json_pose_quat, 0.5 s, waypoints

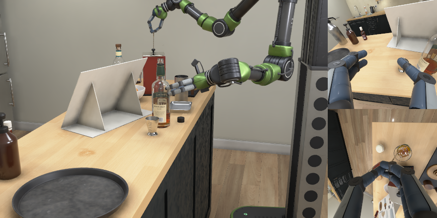R 722 -537 1253, 42 1 -91, -91 -2 -42, 0, tips 0 -4 144, 12 3 146, -12 3 146. L 524 449 1128, 94 0 -33, -9 -96 -26, 68, tips 0 43 145, 12 -42 147, -12 -42 146. Base. Camera 414 1875 1491, 10 -95 -29, -100 -10 -1
{"right": {"position": [0.722, -0.537, 1.253], "rotation": [0.155, -0.697, 0.684, -0.151], "gripper": 0.000, "thumb": [0.000, -0.004, 0.144], "index": [0.012, 0.003, 0.146], "middle": [-0.012, 0.003, 0.146]}, "left": {"position": [0.524, 0.449, 1.128], "rotation": [0.080, -0.809, 0.111, -0.572], "gripper": 0.068, "thumb": [0.000, 0.043, 0.145], "index": [0.012, -0.042, 0.147], "middle": [-0.012, -0.042, 0.146]}, "base": [0.000, 0.000, 0.000]}

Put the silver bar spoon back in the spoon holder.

{"right": {"position": [0.726, -0.537, 1.254], "thumb": [0.000, 0.001, 0.142], "index": [0.012, -0.001, 0.144], "middle": [-0.012, -0.002, 0.144]}, "left": {"position": [0.525, 0.449, 1.127], "index": [0.012, -0.043, 0.147], "middle": [-0.012, -0.041, 0.146]}}
